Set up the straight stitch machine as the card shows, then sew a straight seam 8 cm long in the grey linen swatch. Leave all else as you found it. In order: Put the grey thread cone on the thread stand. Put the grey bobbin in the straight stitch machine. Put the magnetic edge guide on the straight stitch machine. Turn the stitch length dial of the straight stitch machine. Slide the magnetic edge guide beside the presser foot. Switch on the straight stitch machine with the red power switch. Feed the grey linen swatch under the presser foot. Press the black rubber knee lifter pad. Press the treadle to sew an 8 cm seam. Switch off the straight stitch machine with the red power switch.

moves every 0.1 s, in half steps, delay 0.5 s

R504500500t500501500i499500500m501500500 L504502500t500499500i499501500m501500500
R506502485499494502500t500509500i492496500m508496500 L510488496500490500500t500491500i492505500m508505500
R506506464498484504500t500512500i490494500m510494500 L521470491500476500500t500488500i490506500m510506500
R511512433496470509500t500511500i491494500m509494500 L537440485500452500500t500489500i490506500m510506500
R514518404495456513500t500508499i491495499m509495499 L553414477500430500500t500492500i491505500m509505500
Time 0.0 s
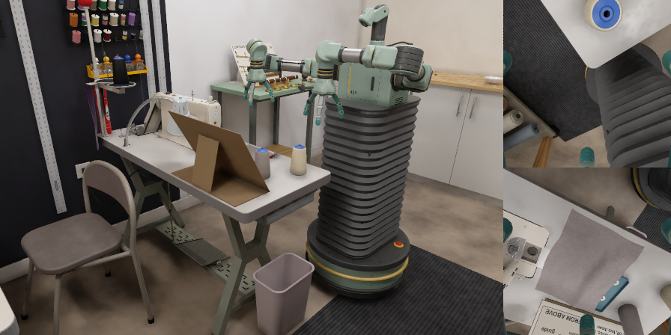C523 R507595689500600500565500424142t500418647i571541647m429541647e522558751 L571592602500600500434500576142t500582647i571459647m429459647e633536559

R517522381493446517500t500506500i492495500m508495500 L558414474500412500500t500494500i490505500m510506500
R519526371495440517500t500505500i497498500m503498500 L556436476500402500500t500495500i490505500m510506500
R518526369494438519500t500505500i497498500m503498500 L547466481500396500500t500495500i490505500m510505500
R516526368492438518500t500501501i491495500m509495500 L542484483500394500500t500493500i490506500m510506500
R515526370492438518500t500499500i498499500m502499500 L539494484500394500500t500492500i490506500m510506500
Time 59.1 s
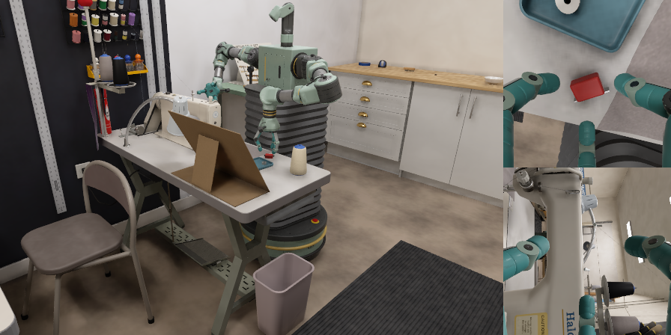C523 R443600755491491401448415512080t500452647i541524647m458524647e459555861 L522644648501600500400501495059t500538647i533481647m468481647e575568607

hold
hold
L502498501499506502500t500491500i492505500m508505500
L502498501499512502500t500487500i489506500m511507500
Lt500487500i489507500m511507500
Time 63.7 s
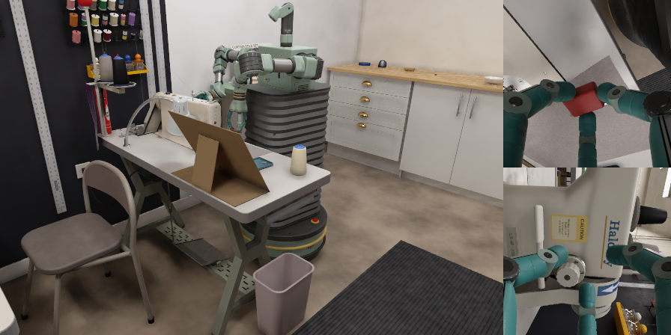C523 R414619767437506422463410523042t500471647i525515647m475514647e456562859 L481636705491599490577514562026t500519646i518489646m481489646e498548648

L412522513
L435520484m513504495
L465512475
L484504480
hold
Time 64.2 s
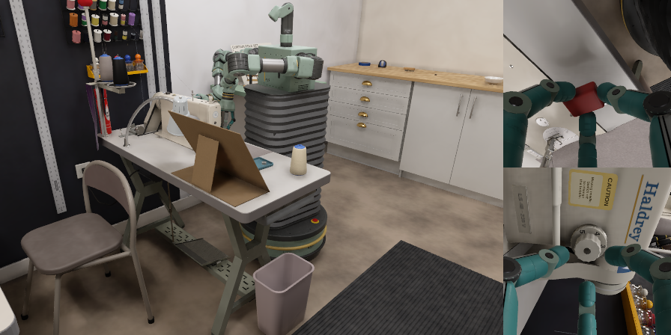C523 R408622770428509431466409524040t500472647i524514646m476514647e455566858 L462640723488599488581517557026t500519646i518489646m481489646e487552669

L501496498
hold
hold
hold
hold
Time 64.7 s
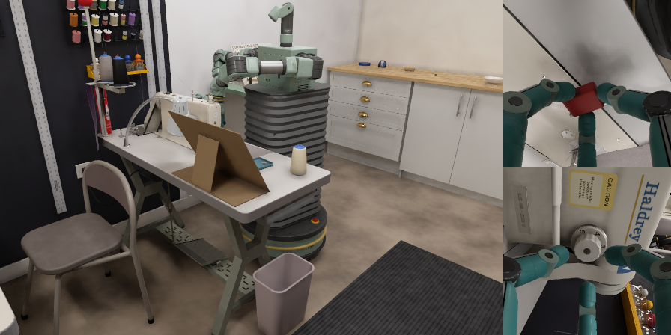C523 R408622770428509431466409524040t500472647i524514646m476514647e455565858 L453643720488599488581517557026t500519646i518489646m481489646e487554670

R501496498 L504496500
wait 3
R495498496t500501500i500499500m501499500 L498498495500496500500
R486500488t500504498i495497498m505497498 L493500491499492502500
R474502478t500501500i500499500m501500500 L485504485501488503500
R468502474i500500501 L480506481501484503500
R468502472m498501501 L477508477503480503500
R472500473 L477506477503478503500t499496498m513505494
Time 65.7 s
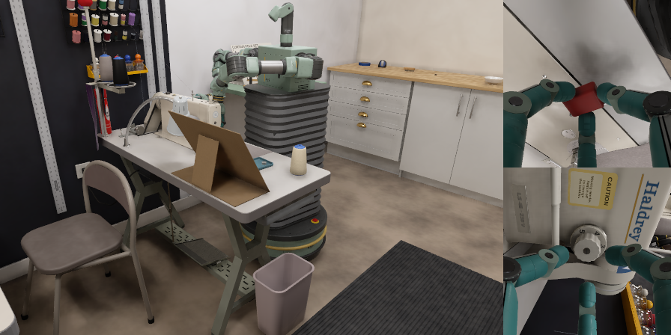C523 R408622770428509431466409524040t500472647i524514646m476514647e455566858 L453643720488599488581517557026t500519646i518489646m481489646e487554670

R481500479 L480506481503482503500
R487500484 L485502485501486503500
R493498491i500500499 L491500490502492501500
hold
L501498498
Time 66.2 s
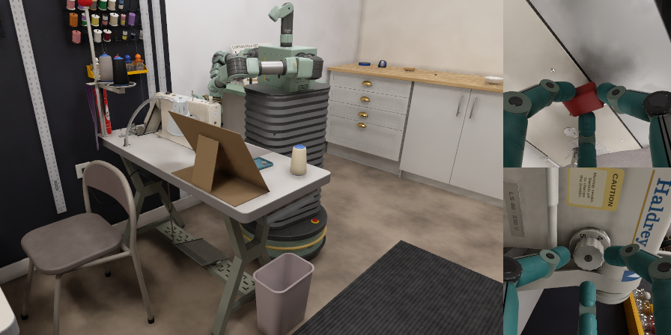C523 R402623765428509431466409524038t500473647i524513647m477514647e453570856 L449645717488598488574517565026t500519646i518489646m481489646e487556668

hold
hold
Rt500508500i493496500m504497500 Lt499492496i485506493m518507491
R503496499t500510500i491495500 L503500499t499491496i484506493m519508490
Rt500505500i497498500m504497500 L503502499t499491496
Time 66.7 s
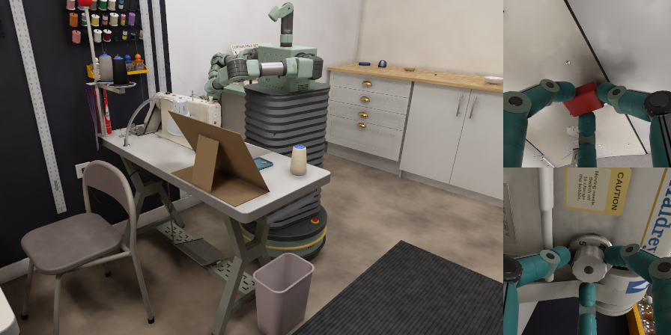C523 R399624763428509431466409524038t500473646i524513646m477513647e452571855 L446645715488599488569517571026t500519646i518489646m481489646e488558667

Rt500500499i502501500m505498500 L503504499i483506492m519508490
Rt500499499i502501499m505498500 L502504501
R500496500498500499500t500505499i494496498m503499499 L502504501
R503496499492502492500t500510497i486492495m507496496 L503504499
R503496499483502484500t500512496i484491494m511494494 L503504499
R503496499469504470500 L503504499
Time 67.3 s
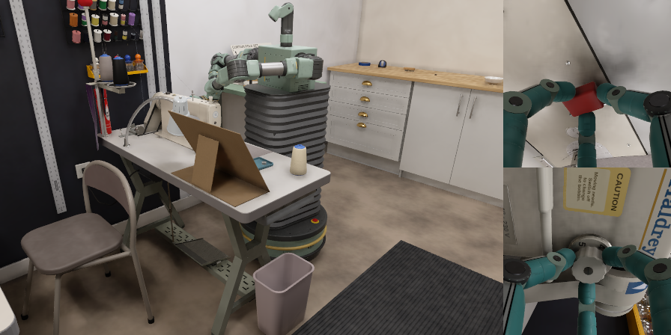C523 R400624763429509431466409524030t500478647i522513648m480511647e452571855 L446646715488599488569517571025t500519645i518489646m481489646e488558667

R502496501458504461500i486493494 L503504499
R502496501450506453500 L502504501
R502496501447508450500 L503504499
R502496501445508449500t500512495i485493494m511494494
R502496501445508449500t500513494i483492493m512493493 L503502499
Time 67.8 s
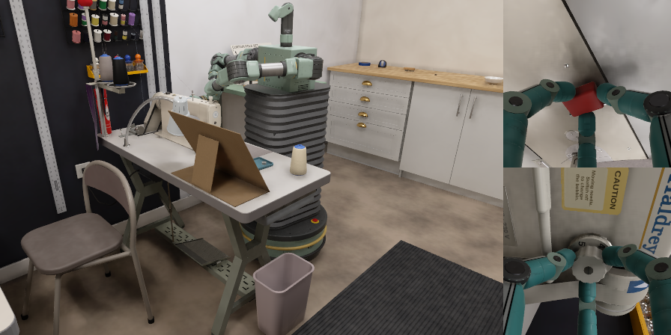C523 R399624763428509431461412529028t500479647i522512647m483510646e452571855 L446647715488599488569517571025t500519645i518489646m481489646e488559668

R502496501447508450500t500514494i481491492m514492493
R502496501449508451500t500515493i481491491m515492491 Lt499493497m519507490
R499496502455506457500
R499496502464506466500
R498496504476504479500
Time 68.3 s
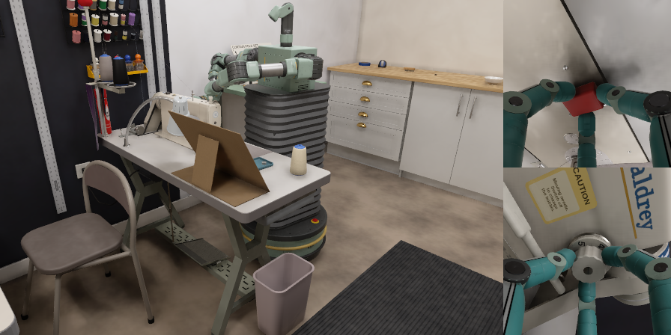C523 R399624763429509430439444556027t500479647i521512647m483510646e452571855 L446648715488599488569517571025t500518645i518489646m481489646e488560668

hold
hold
hold
hold
R503496499500500500500
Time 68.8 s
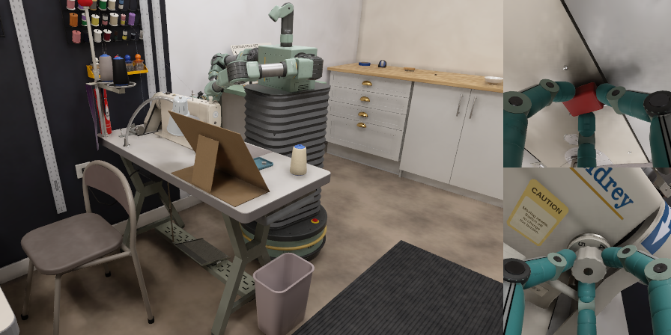C523 R400624762429509430430485570027t500480646i521512647m483509646e452571855 L446649715488599488569517571025t500518645i518489646m482489646e487560668

hold
hold
Lt499494498i482506492m521508489
R503496499500500500500 Lt499494498i482505492m519507490
hold
hold
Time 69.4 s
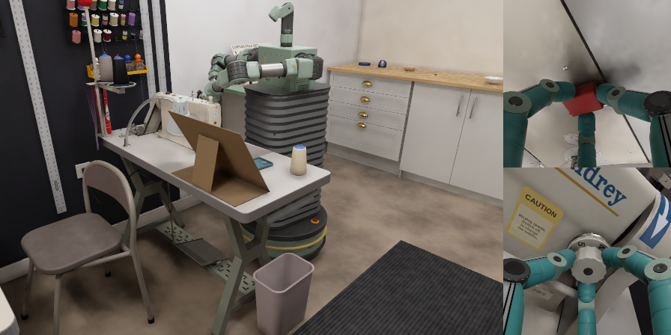C523 R400624762429508430429490570027t500480646i520512647m482509646e452572855 L446649715488599488569517571025t500518645i518489646m482489646e487560668

hold
Rt499513494i483489492m516493492 Lt499495498i484506492m518507491
Rt500506498i492495497m508496497 Lt500497499i491502497m509503496
Rt500499500i500500501m499500500 Lt500501500i500500501m499500500
Rt500498500i501501500m499501500 Lt500502500i501499500m499499500
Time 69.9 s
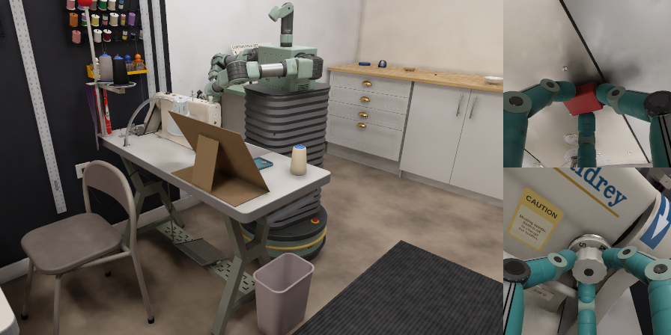C523 R400624762429508430429491570027t500480646i520513647m482510646e452572855 L446649715488599488569517571025t500518645i518489646m481489646e487560668

Rt500497500i502501500m498501500 Lt500503500i502499500m498499500
Ri502501499m498501499 Lt500504500i503498499m497498500
Lt500509501i507495500m493496500
Rt500499500i502501500m499501500 Lt500509501i507496500m493496500
Lt500508501
Rt500498500i500499500m499501500 Lm498499500
Rm499501500
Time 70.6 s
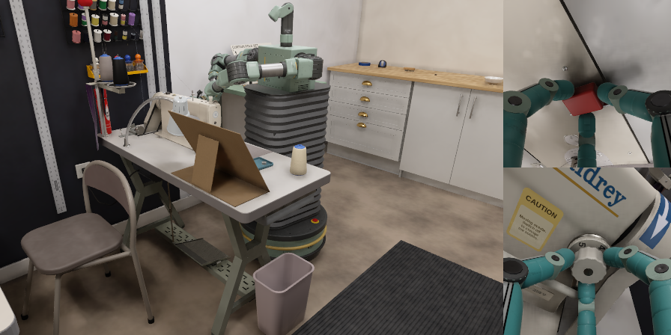C523 R400624762429508430429491570032t500477646i522514647m480511647e452572855 L446649715488599488569517571030t500521645i521488647m479488646e488560668

hold
Ri499499500 Lt500502500
R508496508502502501500 L504492502
R516494520 L504484502t500502501
R531492535 L510470508
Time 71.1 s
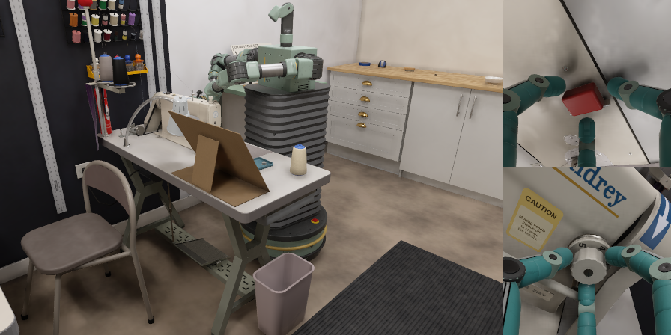C523 R400624762429508430429491570036t500474646i523514647m478512646e452572855 L446649715488599488569517571047t500531646i528484647m473484646e488560668

R546492545 L521458517t500499500
R563496541506494502500 L543452537
R576504530513480505500 L569454559
R586514508520464508500 L591460553
R590524488528452512500 L607466525
R590530470534442512500 L612470482
R590534460536438513500 L611476447
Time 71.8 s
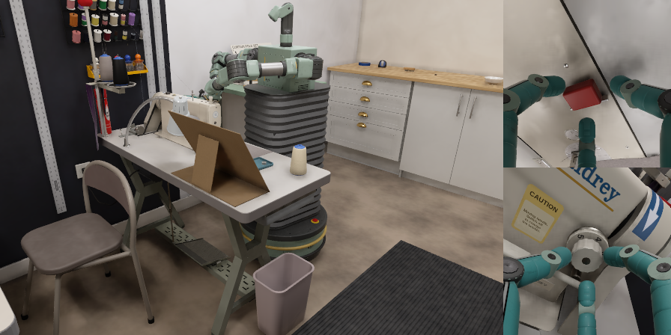C523 R404623768429509430430490571036t500474646i522513647m478512646e455567858 L448645716488599488569517571048t500533647i528484647m473484646e487556668

R583536441533440514500 L607478421500498500500e537482416
R573542418528444516500 L600482410501494498500
R564544394522450516500 L589484401503480497500
R555546378518452514500 L580486392509462495500
R553544373516452513500 L569488386512446492500
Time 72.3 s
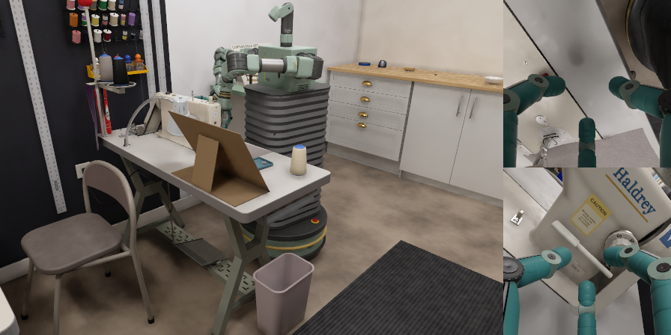C523 R422628767450518415415475546036t500474646i522513647m478513646e457561860 L466637722487598488569517571048t500532646i528484647m473484646e489549665

R551544367515452515500 L563488379515436491500
R546538380514458514500e456584430 L560490378515432491500
R540532400512466512500 L558490377515432491500
R528520434510478508500 L553490390514440493500
R519510465 L544492410511450494500
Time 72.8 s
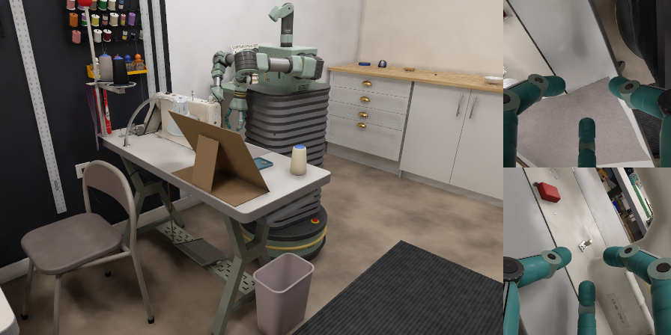C523 R437637748481530406408460506036t500474646i522513647m478513646e452574854 L485634703490599490559514579048t500532646i528484647m473484646e502548642

R510502487502494501500 L530494439506466496500
hold
L507496488501492498500
R500496500500500500500
hold
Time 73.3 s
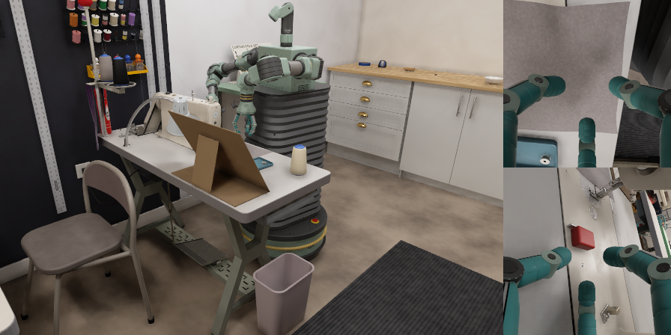C523 R445645728502537407414454480036t500474646i522513647m478513646e446588843 L497632679498600498518502598048t500532646i528484647m473484646e528550619

hold
hold
R509502484t500505500i496497500m504498500e517540501 L500496500500480500500t500505500i505497500m495497500
R506506474e539572501 L498496499500458500500t500514500i512493500m488493500
R505514461500504500500i496497500 L494492498500424500500t500518500i515491500m484491500
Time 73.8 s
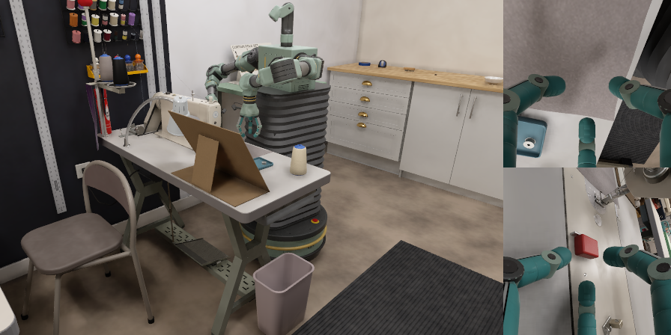C523 R445645727503537407414454478036t500474646i522513647m478513646e445588842 L499632673500600500507500600048t500532646i528484647m473484646e534550616

R501516455t500504500i496498500m504498500 L493490495500398500500i512493500
R499514450500506500500t500503499i496498498m504498499 L492486494499378502500
R499506445t500502500i498499500m502499500 L492486494500368500500
R502500444t500503499i495497498m504498498 L490486494500366500500
R504498443500500500500t500505498i494496497m505496497 L490488494500366500500
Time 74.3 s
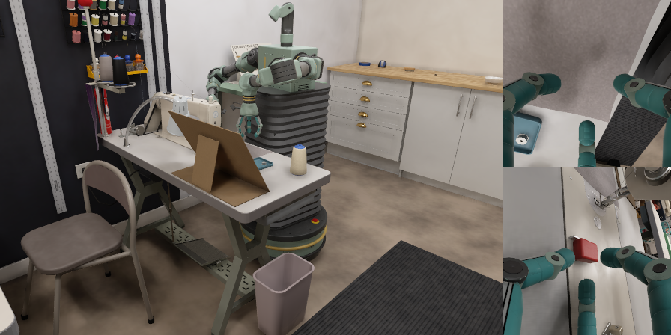C523 R446646723504537407414454478027t500479646i519511647m481511646e450597842 L499632673501600500488500599069t500543647i537479647m464479646e534552616

R502498438500498500500m505496498 L490488494498366499500
R502498438i496498498 L492488494498366499500
R504496439 L491486496500364500500
R505496441t500503499i499500500 L490486498500364500500
R504496448498498499500 L490486498500364500500
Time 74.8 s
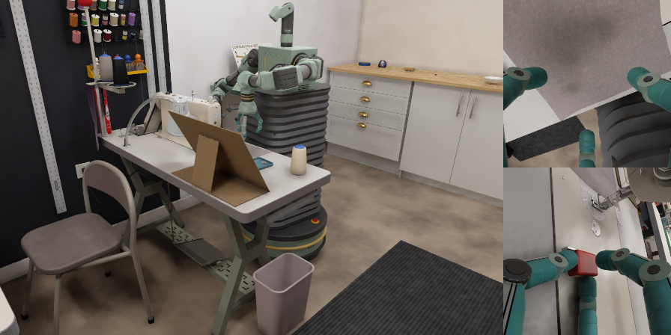C523 R446648714501538407414454480018t500482646i513508645m486509645e456612836 L496629672500600500415500552085t500550646i543475647m456475646e536559615

R504496458t500497502i506504504m496502503 L490486498500366500500
R505496467m495503503 L489486500498366499500
R503496473t500496503 L489486500498366499500
R503498477 L488486502498366499500
R502498484t500499501i501500500 L489486500500366500500
